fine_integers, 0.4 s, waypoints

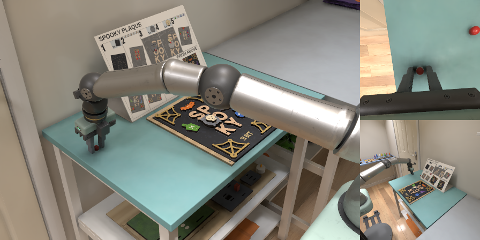R 777 208 815, 18 0 -98, -1 -100 0, 27. Base. Camera -39 721 1537, 56 -61 -56, -74 -67 -1
77664,20845,81471,31249,-79,2815,2700,0,0,0

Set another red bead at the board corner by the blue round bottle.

77664,20839,81487,31250,-79,2814,0,0,2,0
